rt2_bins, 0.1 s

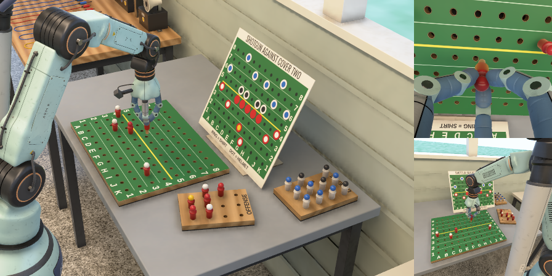R 330 335 135, -1 3 -100, 17 98 3, 9, tips 0 -14 147, 10 6 145, -10 6 145. Base. Camera 190 -1247 1092, 17 82 -55, 98 -20 1

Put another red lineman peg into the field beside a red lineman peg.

0 121 142 127 128 127 128 243 128 128 128 128 128 128 128 128 128 128 128 128
